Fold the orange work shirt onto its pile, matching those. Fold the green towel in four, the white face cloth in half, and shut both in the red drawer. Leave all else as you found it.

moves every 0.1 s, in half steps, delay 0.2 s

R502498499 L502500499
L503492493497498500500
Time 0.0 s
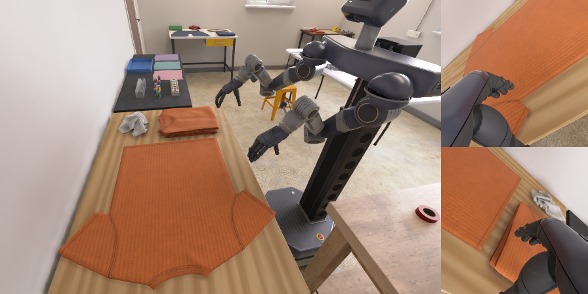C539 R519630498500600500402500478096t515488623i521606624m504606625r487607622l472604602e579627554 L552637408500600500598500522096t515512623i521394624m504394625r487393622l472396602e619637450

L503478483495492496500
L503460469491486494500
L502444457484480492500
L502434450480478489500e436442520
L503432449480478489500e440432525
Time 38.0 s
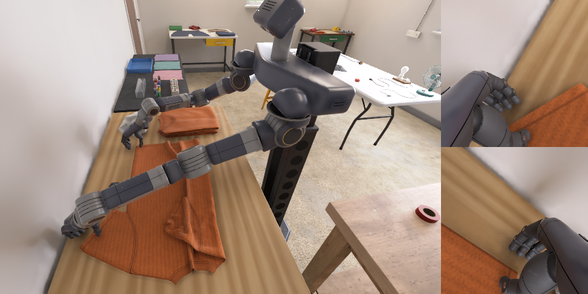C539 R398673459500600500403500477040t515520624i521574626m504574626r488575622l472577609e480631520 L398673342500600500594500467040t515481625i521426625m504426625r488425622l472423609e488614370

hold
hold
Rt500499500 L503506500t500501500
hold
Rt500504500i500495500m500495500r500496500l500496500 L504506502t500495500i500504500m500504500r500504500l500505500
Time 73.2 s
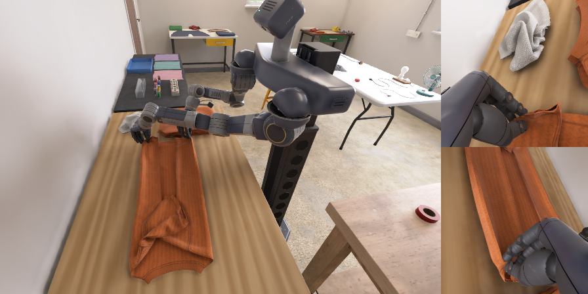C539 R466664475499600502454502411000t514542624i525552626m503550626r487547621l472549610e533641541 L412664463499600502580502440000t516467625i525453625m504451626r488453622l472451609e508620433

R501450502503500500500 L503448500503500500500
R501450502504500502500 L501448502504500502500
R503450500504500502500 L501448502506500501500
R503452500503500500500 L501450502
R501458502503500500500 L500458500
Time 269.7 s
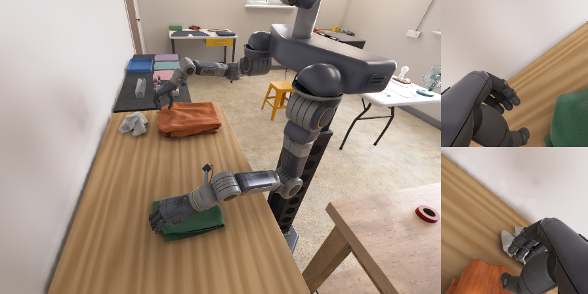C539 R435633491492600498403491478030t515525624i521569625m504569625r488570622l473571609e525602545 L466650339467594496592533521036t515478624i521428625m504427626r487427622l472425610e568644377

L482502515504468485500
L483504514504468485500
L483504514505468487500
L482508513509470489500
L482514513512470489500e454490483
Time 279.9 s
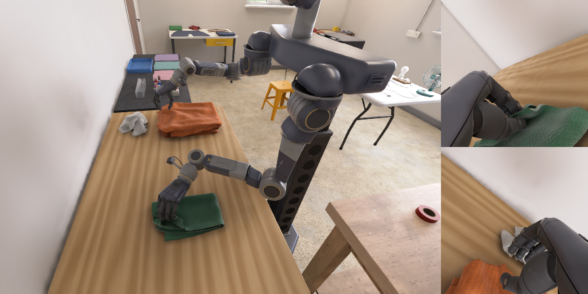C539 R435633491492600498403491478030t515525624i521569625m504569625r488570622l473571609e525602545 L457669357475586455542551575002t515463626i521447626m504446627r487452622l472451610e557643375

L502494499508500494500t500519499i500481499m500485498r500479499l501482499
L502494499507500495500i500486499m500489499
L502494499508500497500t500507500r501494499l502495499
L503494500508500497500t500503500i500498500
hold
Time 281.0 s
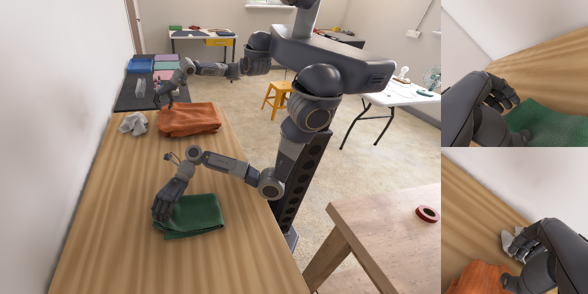C539 R435633491492600498403491478030t515525624i521569625m504569625r488570622l473571609e526602545 L457667357480592465545540580040t515481624i521426625m504426625r487425621l473423609e555643374

L507462507509508496500
L507454510508512494500t499500500
L507460507507518493500
L506470505505526494500
L505472504504530495500
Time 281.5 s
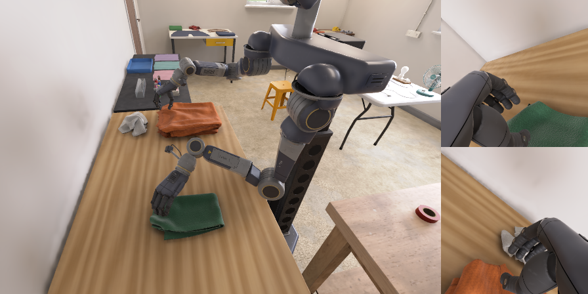C539 R435633492492600498403491478030t515525624i521569625m504569625r488570622l473571609e526602545 L459658360482595473554532578040t515481624i521426625m504425625r487425621l473423609e555643374

L505470504504530495500
L506466505507532495500
L505464507507532495500
L505462507505530494500
L503458508505530494500
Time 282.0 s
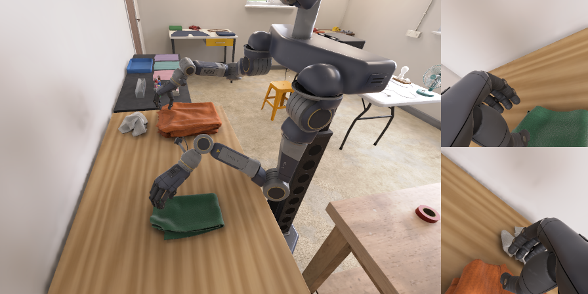C539 R435633491492600498403491478030t515525624i521569625m504569625r488570622l473571609e526602545 L460650362480597483576526560040t515481624i521426625m504425625r487425621l473423609e559644374

L506456508504530495500
L506458508504530495500
L505462507504526495500
L505468507504522495500
L503478505503514498500
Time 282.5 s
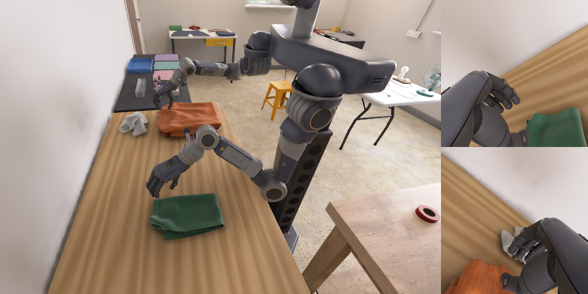C539 R435633491492600498403491478030t515525624i521569625m504569625r488570622l473571609e526602545 L460639365482598492591519537040t515481624i521426625m504425625r487425621l473423609e554643372

L504486502502508499500
hold
hold
L502500499
hold
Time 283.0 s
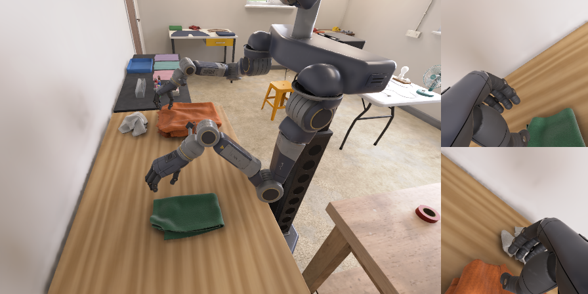C539 R435633491492600498403491478030t515525624i521569625m504569625r488570622l473571609e526602545 L461635366483598495594518531040t515481624i521426625m504425625r487425621l473423609e551642371

L500500497t500497500i500502500m500503500r500502500l500502500
L500504493502496499500t501496500m500501500
L498510487502488496500t500498500i500502500m500502500l500502500
L493520480504478495500t500495500i500503500
L492526474504472492500t500501500i500501500m500499500
L490530472506470491500t500501500m500501500
L490530472506468491500i500499500
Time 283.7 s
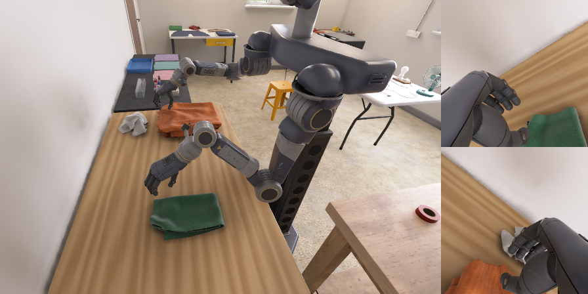C539 R435633491492600498403491478030t515525624i521569625m504569625r488570622l473571609e526602545 L460638363486599495591515539035t515478624i521429625m504428625r487427621l472425609e550642371

L490530475504468492500m500501500
L491530477504468492500e480492492
L493536476507468493500
L492542474507470493500
L490546475508470494500
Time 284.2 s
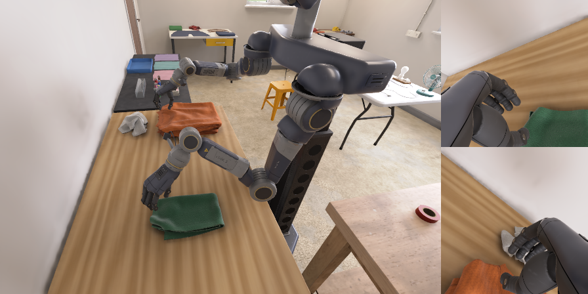C539 R435633491492600498403491478030t515525624i521569625m504569625r488570622l473571609e526602545 L457646357496600497576505565035t515478624i521429625m504428625r487427621l472425609e544640370

L491544477508470494500
L493538480507474495500
L495530486505480497500
L497522492503486498500
L499514496502492499500
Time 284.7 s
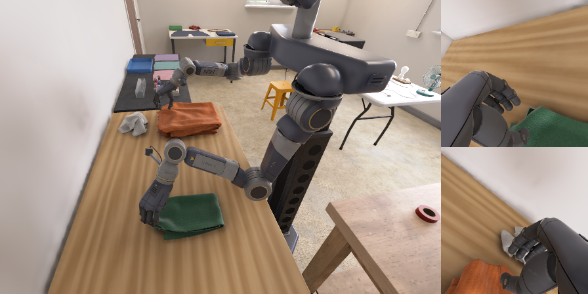C539 R435633491492600498403491478030t515525624i521569625m504569625r488570622l473571609e526602545 L454659350502600505554495584035t515478624i521428625m504428625r487427621l472425609e539638370

L502506496500496500500
L502502496500498500500
L502500499
hold
hold
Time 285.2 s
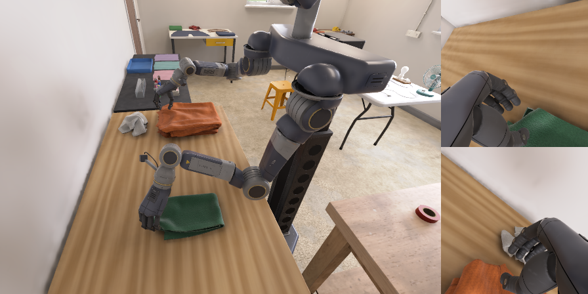C539 R435633491492600498403491478030t515525624i521569625m504569625r488570622l473571609e526602545 L453662349503600506548493587035t515478624i521428625m504428625r487427621l472425609e538638370

hold
L507508500497500502500
L512520499493500505500
L513528501493500505500
L510528500493500505500
L506526501
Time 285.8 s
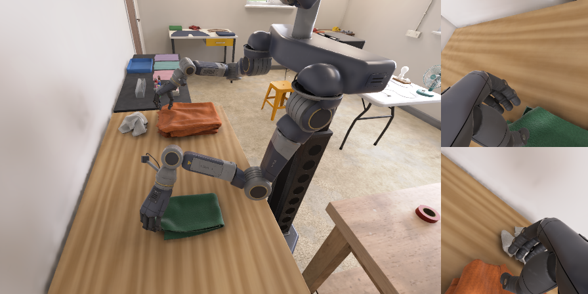C539 R435633491492600498403491478030t515525624i521569625m504569625r488570622l473571609e526602545 L454665350501600503548497587035t515478624i521428625m504428625r487427621l472425609e542639371

L504524499
L503518498
L502510499
hold
hold
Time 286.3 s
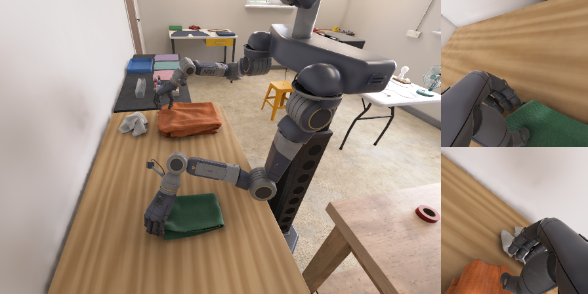C539 R435633491492600498403491478030t515525624i521569625m504569625r488570622l473571609e526602545 L455671350500600501548499587035t515479624i521428625m504428625r487427621l472425609e545640371

L502500499
hold
Lt500496500i500504500m500504500r500504500l500504500
L503500500i500505500l500505500
L504500502t500496500i500505500m500505500r500504500l500505500
L505500504t500496500i500505500m500505500r500504500l500505500
L505500504t500496500i500505500r500504500l500505500
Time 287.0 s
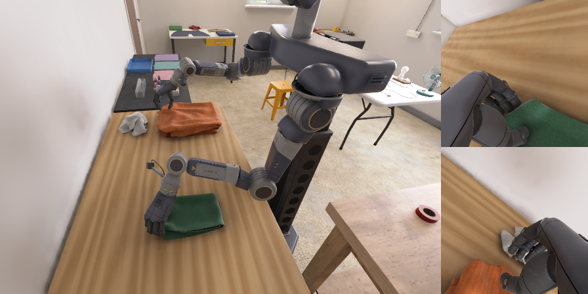C539 R435633491492600498403491478030t515525624i521569625m504569625r488570622l473571609e526602545 L455671350500600501548499587028t515476624i521433625m504432625r487431621l472430609e545640371

L505500504t500496500i500505500m500505500r500504500l500505500
Lt500496500i500505500m500505500r500504500l500505500
L504500502t500496500i500505500m500505500r500504500l500505500
L505500504t500496500i500506500m500505500r500504500l500505500
L505500504t500495500i500506500m500505500r500505500l500505500
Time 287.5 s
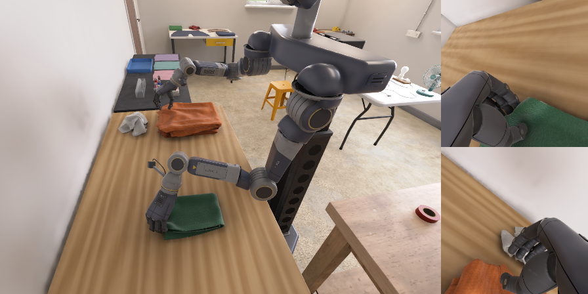C539 R435633491492600498403491478030t515525624i521569625m504569625r488570622l473571609e526602545 L456671351500600501548499587017t515471624i521440626m504439625r487437621l472437609e546641372

L505500504t500495500i500506500m500505500r500505500l500505500
Lt500495500i500507500m500505500r500505500l500505500
L504500502t500494500i500507499m500506500r500505500l501506500
L505500504t500493499i500508498m500506499r500505500l501506500
L505500504t500493499m500507499r500505500l500505500
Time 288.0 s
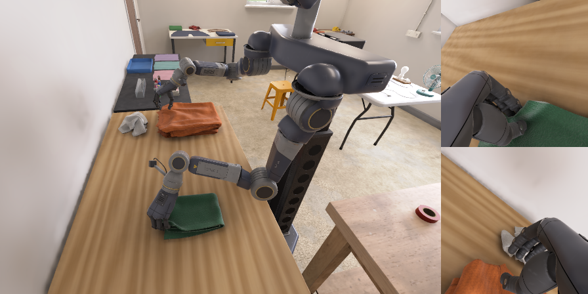C539 R435633491492600498403491478030t515525624i521569625m504569625r488570622l473571609e526602545 L457671352500600501548499588006t515467625i522447626m504446626r487445622l472446609e546641372

Li499505498m500503498r500507500
Lt501486496i499508497m500504498
Lt501480494i498510496m501505497
Lt502478493i498511496
hold
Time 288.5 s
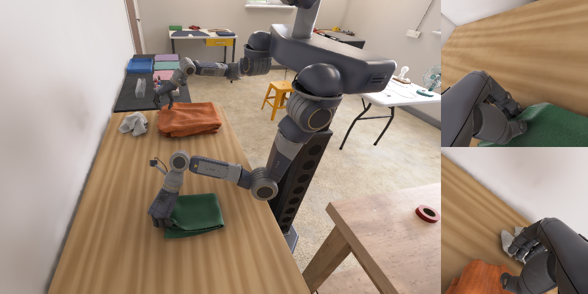C539 R435633491492600498403491478030t515525624i521569625m504569625r488570622l473571609e526602545 L457671353500600501548499587003t515467626i520450626m504448626r487452622l472451609e547641372

hold
Li500511496
hold
L502498499
L502490499
L502482499498500501500
L503474500
L504470502491502504500
L505472504481502511500
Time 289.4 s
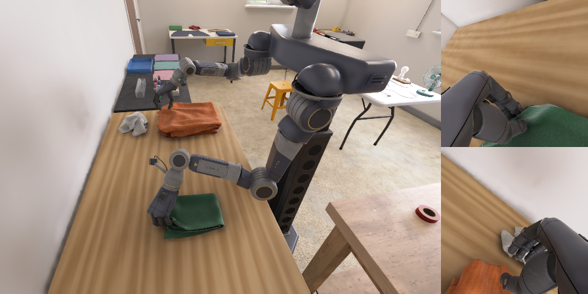C539 R435633491492600498403491478030t515525624i521569625m504569625r488570622l473571609e526602545 L457669353500600500548500588003t515467626i522450626m505448626r487452622l472451609e546641372

L507476507474502516500
L507476507473504517500m500506497
L509478509472504515500
L508482511472502515500
L507486510473502517500
